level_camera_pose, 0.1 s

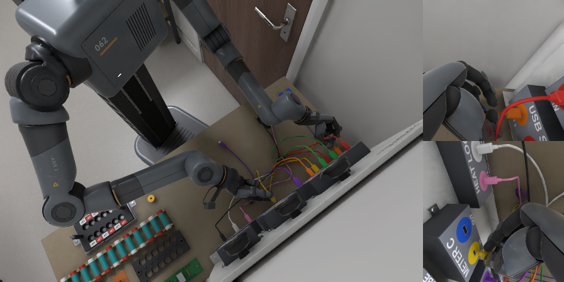R 105 762 89, 98 1 -20, -2 100 -3, 1, tips 16 37 123, 24 55 125, 6 55 124, -13 42 57. L 345 846 277, 39 55 -74, -76 -26 -60, 0, tips 18 -37 106, 25 -57 107, 6 -44 73, -13 -40 66. Base. Camera 911, -7 94 33, 100 8 0
R526690272598501480498600497001t500500500i500500500m500500500r500500500 L586712319539555426424474440000t500500500i500500500m500500500r500500500 B500500500

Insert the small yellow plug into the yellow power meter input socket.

R527690271598502480498600497000t507540477i498476488m500480488r500499500 L588714317541555427426473438000i500500501r500500499
